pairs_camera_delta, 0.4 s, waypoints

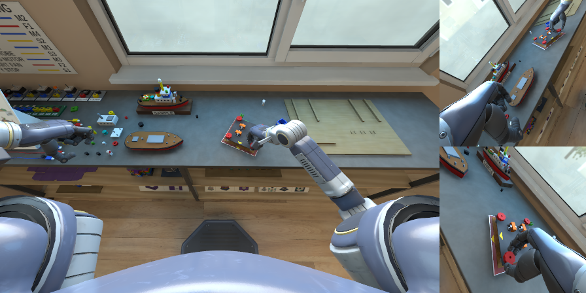R 154 -9 692, -1 54 84, -43 -76 48, 23, tips 15 28 124, 23 66 125, 6 65 125, -9 41 57, -21 40 52. L -420 11 467, 1 54 84, -48 74 -47, 21, tips 17 -22 107, 17 -72 108, 6 -43 74, -10 -40 66, -21 -39 60. Base. Head 0 57. Camera 632, 0 -54 -84

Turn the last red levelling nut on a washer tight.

R: position x=+0 y=-1 z=+0 rotation rx=-0.2 ry=+28.0 rz=+43.5 grip=-15 thumb thumb_x=+2 thumb_y=+10 thumb_z=-2 index index_x=-1 index_y=-5 index_z=-1 middle middle_x=+0 middle_y=-5 middle_z=-2 ring ring_x=-1 ring_y=+1 ring_z=-1 little little_x=+0 little_y=+0 little_z=-1 | L: position x=-1 y=+0 z=+0 grip=+1 thumb thumb_x=+0 thumb_y=+0 thumb_z=+0 index index_x=+0 index_y=+0 index_z=+0 middle middle_x=+0 middle_y=+0 middle_z=+1 ring ring_x=+0 ring_y=+0 ring_z=+0 little little_x=+0 little_y=+1 little_z=-1 | base forward=+0 left=+0 turn_left=+0.0
